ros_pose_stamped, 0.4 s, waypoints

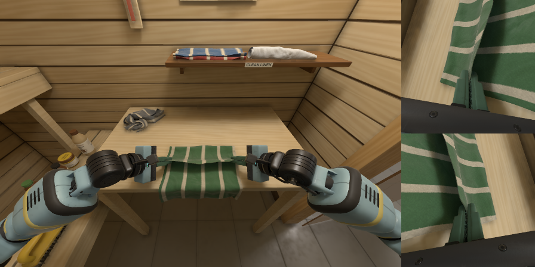R 529 -131 845, 58 54 -61, 73 0 69, 2. L 526 123 845, 58 -54 -61, -73 -1 -68, 2. Base. Head 0 42. Camera 216 0 1262, 74 0 -67, 0 -100 0
right_pose: {position: {x: 0.5290, y: -0.1314, z: 0.8450}, orientation: {x: 0.557, y: 0.704, z: 0.436, w: 0.064}}
right_gripper: {position: 0.0019}
left_pose: {position: {x: 0.5260, y: 0.1232, z: 0.8452}, orientation: {x: -0.562, y: 0.701, z: -0.434, w: 0.062}}
left_gripper: {position: 0.0019}
base: {forward: 0.0000, left: 0.0000, turn_left: 0.000}
head: {pan: -0.002, tilt: 0.732}

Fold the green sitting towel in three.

right_pose: {position: {x: 0.5293, y: -0.1316, z: 0.8447}, orientation: {x: 0.555, y: 0.704, z: 0.438, w: 0.066}}
right_gripper: {position: 0.0219}
left_pose: {position: {x: 0.5264, y: 0.1232, z: 0.8450}, orientation: {x: -0.560, y: 0.701, z: -0.436, w: 0.064}}
left_gripper: {position: 0.0219}
head: {pan: -0.004, tilt: 0.732}
